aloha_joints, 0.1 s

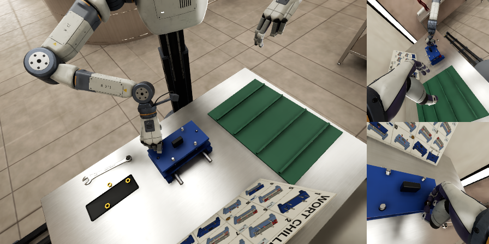R joints 63 53 -95 115 25 -70 92, 507 -217 83, 0 1 -100, 98 -21 -1, 4, tips 18 33 106, 18 60 108, 6 44 69, -10 40 62, -21 40 56. L joints 107 83 -95 129 114 -64 -25, 387 243 347, 0 0 -100, -37 93 0, 70, tips 15 -5 125, 24 -89 125, 6 -89 125, -10 -40 66, -22 -40 59. Torso joints 838. Base. Camera 898 -171 745, -57 9 -82, 29 95 -10
[1.860, 1.448, -1.653, 2.244, 1.983, -1.112, -0.431, 0.73, 0.015, -0.005, 0.125, 0.024, -0.089, 0.125, 0.006, -0.089, 0.125, -0.010, -0.040, 0.066, -0.022, -0.040, 0.059, 1.104, 0.921, -1.662, 2.006, 0.433, -1.225, 1.602, 0.04, 0.018, 0.033, 0.106, 0.018, 0.060, 0.108, 0.006, 0.044, 0.069, -0.010, 0.040, 0.062, -0.021, 0.040, 0.056, 0.838, 0.000, 0.000, 0.000]

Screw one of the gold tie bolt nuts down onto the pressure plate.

[1.859, 1.445, -1.654, 2.242, 1.982, -1.110, -0.431, 0.73, 0.015, -0.005, 0.125, 0.024, -0.090, 0.125, 0.006, -0.090, 0.125, -0.010, -0.040, 0.066, -0.022, -0.040, 0.059, 1.049, 0.753, -1.567, 1.922, 0.500, -1.654, 2.018, 0.00, 0.019, 0.042, 0.103, 0.020, 0.049, 0.103, 0.006, 0.044, 0.066, -0.010, 0.040, 0.059, -0.020, 0.040, 0.055, 0.839, 0.000, 0.000, 0.000]
